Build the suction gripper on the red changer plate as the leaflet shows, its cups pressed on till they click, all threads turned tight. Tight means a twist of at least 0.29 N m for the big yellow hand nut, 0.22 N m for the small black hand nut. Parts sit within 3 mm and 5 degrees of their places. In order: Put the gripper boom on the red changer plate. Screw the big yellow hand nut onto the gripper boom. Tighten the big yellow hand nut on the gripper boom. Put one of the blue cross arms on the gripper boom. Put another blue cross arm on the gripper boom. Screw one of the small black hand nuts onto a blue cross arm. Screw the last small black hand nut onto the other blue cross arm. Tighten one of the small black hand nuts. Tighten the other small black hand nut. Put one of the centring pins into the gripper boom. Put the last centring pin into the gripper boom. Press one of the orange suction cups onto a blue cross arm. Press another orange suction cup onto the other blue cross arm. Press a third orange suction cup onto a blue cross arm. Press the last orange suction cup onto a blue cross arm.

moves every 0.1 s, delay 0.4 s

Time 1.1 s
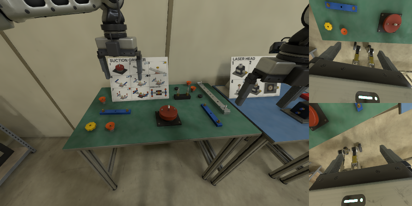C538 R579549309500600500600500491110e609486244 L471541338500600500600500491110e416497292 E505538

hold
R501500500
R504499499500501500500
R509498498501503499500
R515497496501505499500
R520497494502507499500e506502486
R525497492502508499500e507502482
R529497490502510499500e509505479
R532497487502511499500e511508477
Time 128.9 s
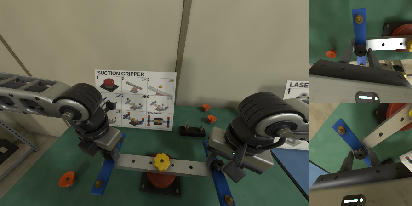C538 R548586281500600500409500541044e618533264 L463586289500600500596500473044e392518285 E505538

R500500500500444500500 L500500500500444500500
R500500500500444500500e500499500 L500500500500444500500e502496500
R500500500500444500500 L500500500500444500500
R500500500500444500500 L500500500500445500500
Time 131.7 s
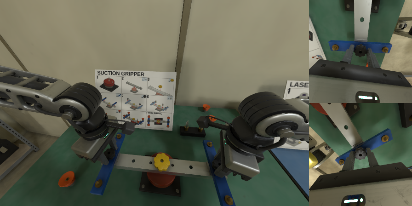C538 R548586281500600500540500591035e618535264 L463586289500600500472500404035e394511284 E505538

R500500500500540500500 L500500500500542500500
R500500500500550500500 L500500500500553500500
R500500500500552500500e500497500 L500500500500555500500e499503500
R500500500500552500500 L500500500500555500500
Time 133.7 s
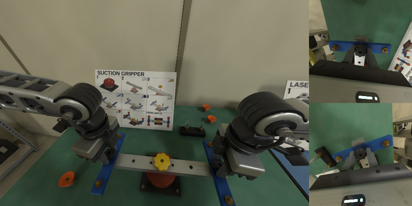C538 R548586281500600500472500404035e618534264 L463586289500600500536500593034e393516285 E505538

L500500500500555500500
L500500500500555500500e500502500
L500500500500555500500
L500500500500555500500
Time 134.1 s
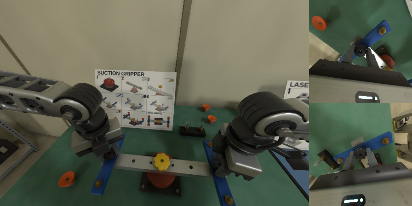C538 R548586281500600500468500405034e618534264 L463586289500600500593500538034e393517285 E505538

L500500500500551500500e500501500
L500500500500533500500
L500500500500514500500
hold
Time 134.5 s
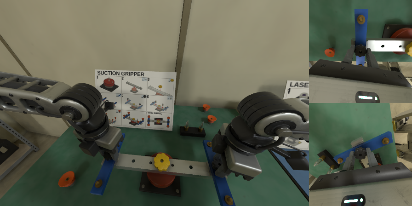C538 R548586281500600500468500405034e618534264 L463586289500600500591500460034e392518285 E505538

hold
R500500500500511500500
R500500500500519500500
R500500500500516500500
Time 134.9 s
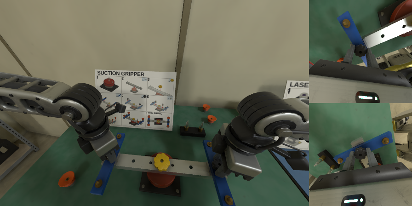C538 R548586281500600500468500405034e618534264 L463586289500600500570500429034e392518285 E505538

hold
hold
R500500500500502500523 L500500500500502500523
hold
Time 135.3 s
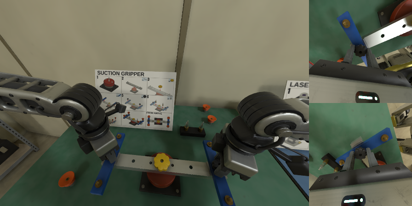C538 R548586281500600500454500411035e618534264 L463586289500600500570500429034e392518285 E505538

R500500500500502500500
L500500500500500500500
hold
hold
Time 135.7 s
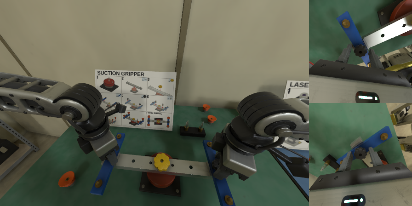C538 R548586281500600500452500412057e618534264 L463586289500600500569500428057e392518285 E505538

R500489500500500500487 L500489499
R500478502 L499478500500499500500
R498473515500497500500 L495475502500493500500
R495474530500493500500e490487514 L490479504500486500500
R493482543500492500500e485489519 L484483506500482500500
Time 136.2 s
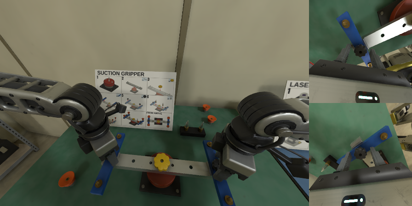C538 R548586281500600500451500413057e618534264 L463586289500600500569500428057e392518285 E505538

R492492548500492500500 L480486506500481500500
R492500550500491500500 L478488507500482500500
R492504551501491500500 L477490508500482500500
R492509551501492500500 L477492507499482500500e486504479
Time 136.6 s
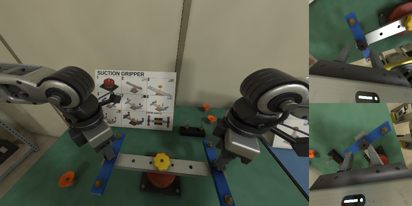C538 R547576287500600500455500411044e616529267 L461577290500600500576500435057e390515281 E505538

R493513549501492500500 L476493507500482500500
R493519547501492499500 L476494508500482501500
R493523543501492499500 L476495508500482501500
R495523530501494500500 L476496509500482500500
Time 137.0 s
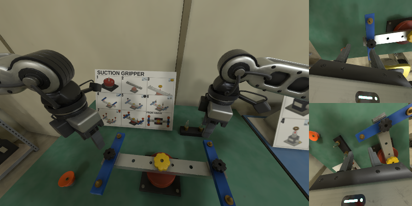C538 R543574308500600499467499406044e608529277 L452571293500600500591500458057e383517272 E505538

R498518515501496500500 L476496508500482500500
R500511505 L476496507500482500500
R500506502 L476497508500482500500
L475498508500482501500
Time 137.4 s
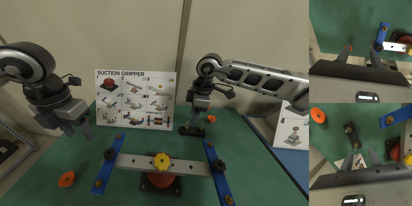C538 R540581327500600499478500403044e598532285 L442568296500600500599500484057e378520264 E505538

L475499508500482501500
L476499508500482500500
L476500508500482500500
L475501508500482501500
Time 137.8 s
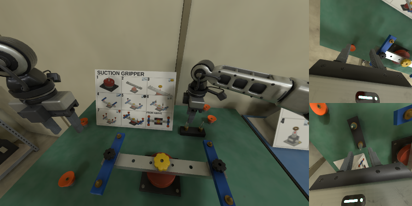C538 R540586332500600500481500402044e596534286 L432567299501600500599499510057e374524257 E505538

L475502508500482501500
L476503508500482500500
L476505508500482500500
L477509507500482500500
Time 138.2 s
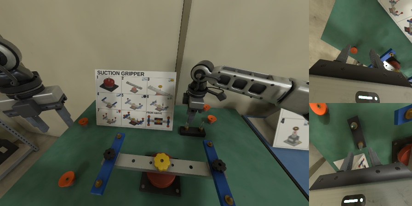C538 R540586332500600500481500402044e596534286 L421566303501600500593499537057e373528252 E505538

L480512506500482500500
L487512505501486501500
L493510502500491501500
L498506501500495500500
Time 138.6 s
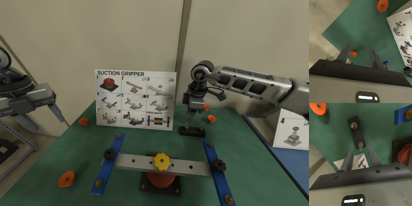C538 R540586332500600500481500402044e596534286 L411568306500600500580500560057e372530248 E505538

hold
L500500500
hold
R500502500500499500500
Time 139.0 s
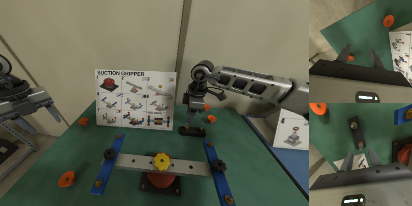C538 R540586332500600500481500402044e596534286 L404573308500600500566500575057e371532246 E505538

R500511500
R500521500499499501500
R500526499
R500526500
R500525500
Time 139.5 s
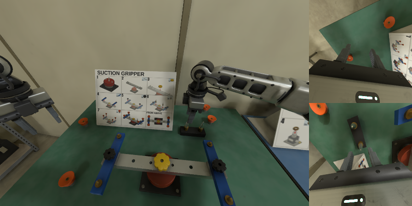C538 R540586332500600500482500402044e596534286 L404573308500600500564500577057e371532245 E505538

R499525500
R500519500
R500512500
R500506500
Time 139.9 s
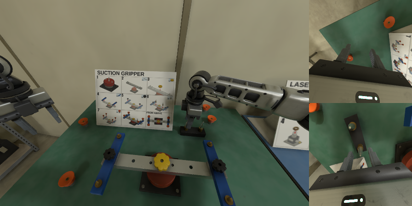C538 R540596332500600499482499402044e596539286 L404573308500600500564500576057e371532245 E505538

hold
hold
hold
R500500500500500500465
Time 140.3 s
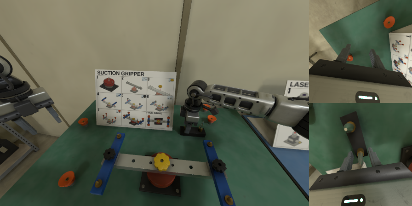C538 R540604332500600499482499402044e595543286 L404573308500600500564500576057e371532245 E505538

hold
hold
hold
hold
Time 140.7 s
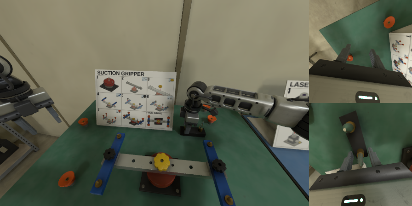C538 R539605332500600499482499402044e595543286 L404573308500600500564500576057e371532245 E505538

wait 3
R500489500501500500500
R499477499
R493465495
R485459488
R474463480e491480507
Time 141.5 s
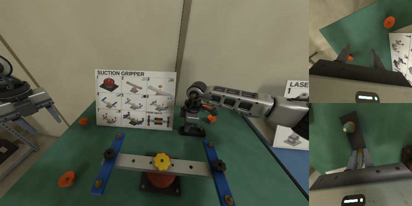C538 R539605332500600500482499402019e595543286 L404573308500600500564500576057e371532245 E505538

R466472474
R462478470
R460481470
R460484469
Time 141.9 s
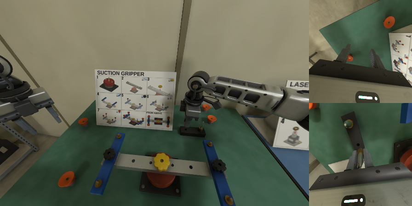C538 R536592329499600501482501402019e595538287 L404573308500600500564500576057e371532245 E505538

R459486469
R459487468
R459489468
R458491468
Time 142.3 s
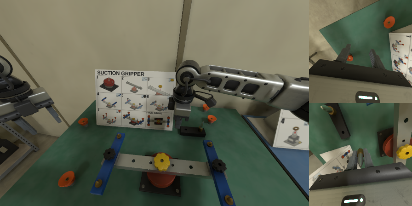C538 R521582317500600501483501402019e588532291 L404573308500600500564500576057e371532245 E505538

R458494468500500500500
R458499468
R461504470
R473508479
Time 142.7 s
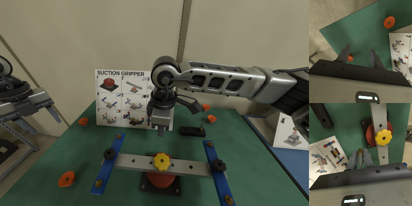C538 R504576304500600501482500402019e575529296 L404573308500600500564500576057e371532245 E505538

R486510489
R495508496
R498504499
hold
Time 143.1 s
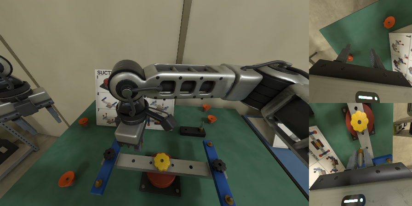C538 R486576290500600501482501402019e557527298 L404573308500600500564500576057e371532245 E505538

hold
hold
hold
hold
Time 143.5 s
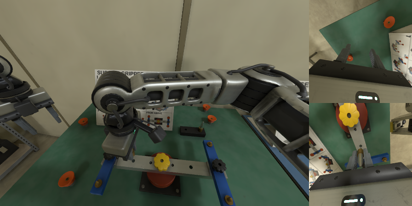C538 R482579287500600500482500402019e553528298 L404573308500600500564500576057e371532245 E505538

R498498502499500497500
R495495503497500493500
R492492503496500488500
R490489504495500485500e463481493
R488488505495500484500e459476489
R489488505495500485500e461479487
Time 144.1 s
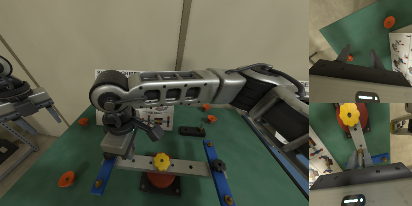C538 R481578288503600499482500402019e552528298 L404573308500600500564500576057e371532245 E505538

R492491503496500489500e471486489
R495494502498500493500e481491492
R498497501499500496500e489491494
Re495491496
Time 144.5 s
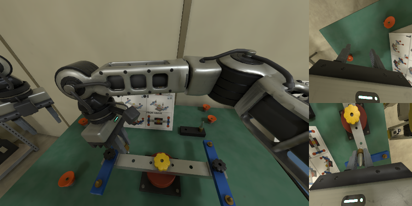C538 R477574289524597492482496402019e538521295 L404573308500600500564500576057e371532245 E505538

R499499500
Re499494498
hold
hold
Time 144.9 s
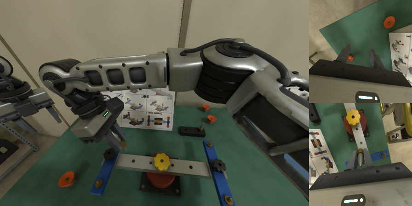C538 R475572290534593488481495402019e529517291 L404573308500600500564500576057e371532245 E505538

hold
R503502500501500503500
R505505499502499507500
R508509497503499512500
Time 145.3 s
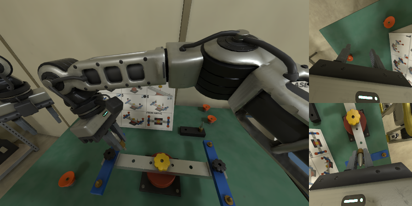C538 R475572290534593489481495402019e528514290 L404573308500600500564500576057e371532245 E505538

R511511496504500515500
R512511495505500516500
R511510495505500515500
R508507496504500512500
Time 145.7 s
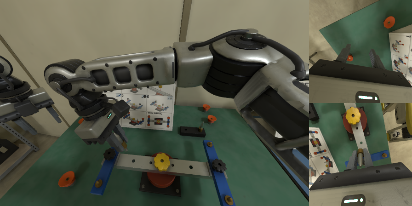C538 R476573290527596491483496402019e532514292 L404573308500600500564500576057e371532245 E505538

R505504498502500507500
R502502499501500503500
hold
R500501500500500501500
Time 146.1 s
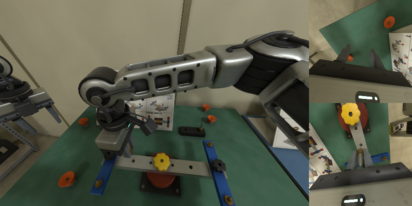C538 R481578288505600498483499401019e548515296 L404573308500600500564500576057e371532245 E505538

hold
hold
hold
hold
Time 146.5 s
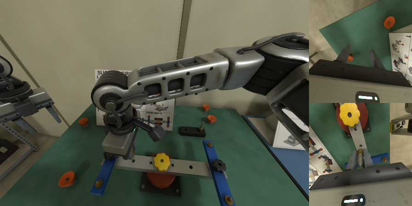C538 R482579287500600500483500401019e553515296 L404573308500600500564500576057e371532245 E505538

R500507500
R500514499501500499500
R500517499
R500515499
R501514499
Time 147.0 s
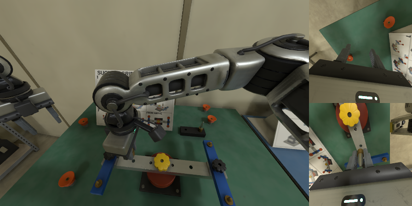C538 R482579288500600499483499401019e553516296 L404573308500600500564500576057e371532245 E505538

R500512500
R500510500
R500508500
hold
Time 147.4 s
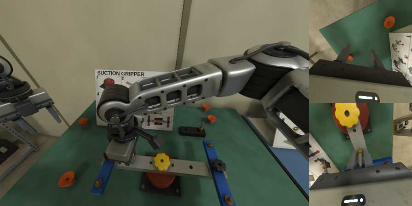C538 R482586287501600500483500401019e552518297 L404573308500600500564500576057e371532245 E505538

hold
R500501500500500500525
hold
hold
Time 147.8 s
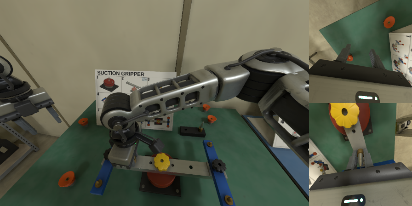C538 R482590287500600500483500401019e552521297 L404573308500600500564500576057e371532245 E505538

hold
hold
hold
R500489500
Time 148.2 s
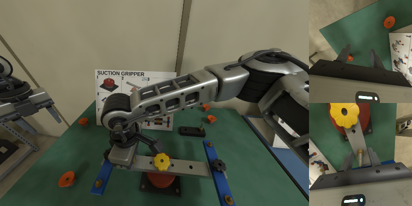C538 R482591287500600500483500401044e552521297 L404573308500600500564500576057e371532245 E505538

R500477500
R500463500
R503456501
R515461509500499500500
R529472517
R540485523500499500500
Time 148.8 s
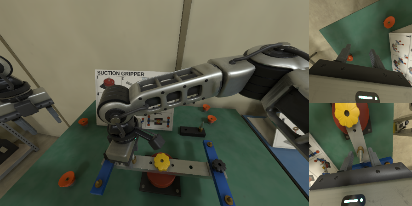C538 R482584287500600500483500401044e552519297 L404573308500600500564500576057e371532245 E505538

R544494525500498500500
R545500526
R545503526500499499500
R545505526500499499500e538505488
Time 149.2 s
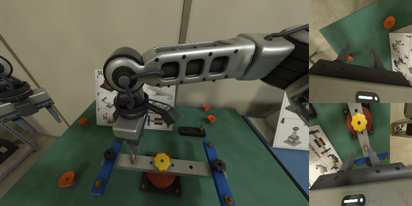C538 R490569292500600501484501401044e560512295 L404573308500600500564500576057e371532245 E505538

R544506525500498500500
R544506526500498500500
R544508526
R544509525500499499500
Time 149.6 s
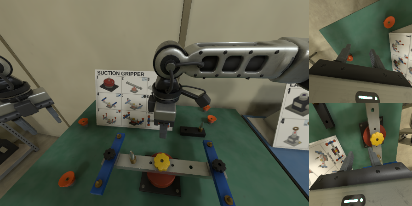C538 R509569303500600501487501401044e579514292 L404573308500600500564500576057e371532245 E505538

R544510525
R544512525500498500500
R543515525500498500500
R541518524
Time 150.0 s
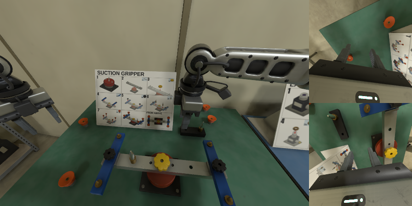C538 R528572314500600500489500401044e593517286 L404573308500600500564500576057e371532245 E505538

R538521522500499499500
R527519515
R514515509501499500500
R505509503
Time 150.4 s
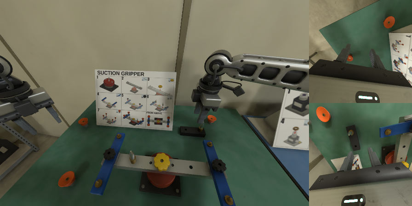C538 R547578325500600500491500400044e603522280 L404573308500600500564500576057e371532245 E505538

R502504501
hold
hold
hold
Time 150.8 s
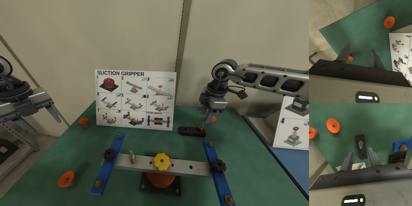C538 R557585330500600500493500400044e606527278 L404573308500600500564500576057e371532245 E505538

R500511499e499500501
R500522499499500500500
R500528499
R500527499
R500527499
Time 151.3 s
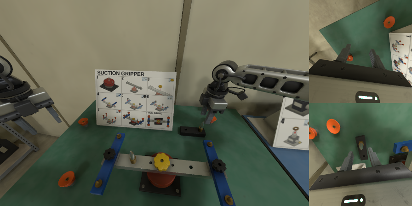C538 R557586330500600501493501400044e606527278 L404573308500600500564500576057e371532245 E505538

R500525500
R500519500
R500512500
R500506500
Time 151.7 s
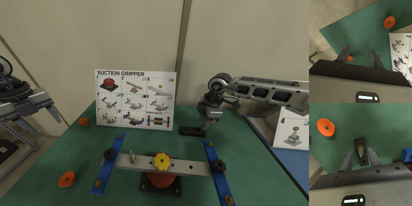C538 R557597330500600500493500400044e606531278 L404573308500600500564500576057e371532245 E505538

R500503500
hold
hold
hold
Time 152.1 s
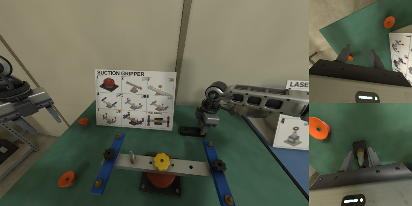C538 R557605330500600499493499400044e606534279 L404573308500600500564500576057e371532245 E505538

R500500500500500500465
hold
hold
hold
hold
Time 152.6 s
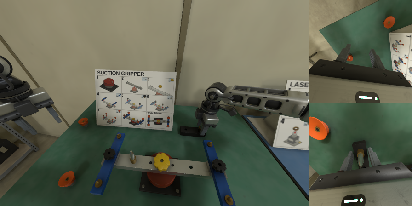C538 R557605330500600500493500400044e605535279 L404573308500600500564500576057e371532245 E505538

hold
R500489501
R498477500501500501500
R492464497
R484459492
R473462485
